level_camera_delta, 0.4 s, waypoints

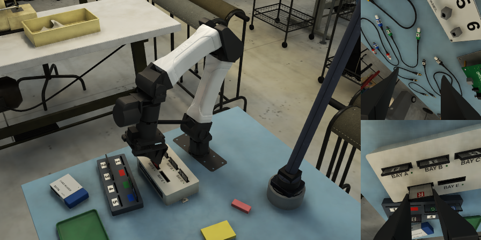R -77 744 818, -17 98 -9, 50 1 -86, 42. L 221 680 272, -42 87 -24, 88 33 -34, 75. Camera 817, 0 60 80, 100 1 0

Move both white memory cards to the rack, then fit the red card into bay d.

R500506500500500500490 L500500500
